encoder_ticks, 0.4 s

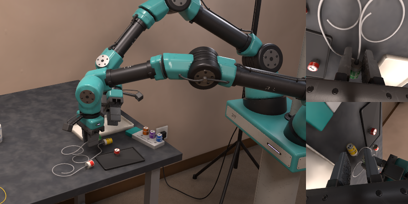R joints -1 51 84 45 43 -32, 701 -109 70, 18 74 -64, -4 66 75, 27. L joints -21 79 38 -16 72 -136, 808 -41 42, -3 -6 -100, 29 -96 5, 21. Camera 1223 1405 875, -37 -83 -41, -92 38 5
2041,2627,3000,2555,2532,1688,27,1809,2945,2478,1871,2867,499,21

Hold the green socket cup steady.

2022,2625,2999,2434,2552,1708,27,1806,2968,2484,1822,2833,440,0
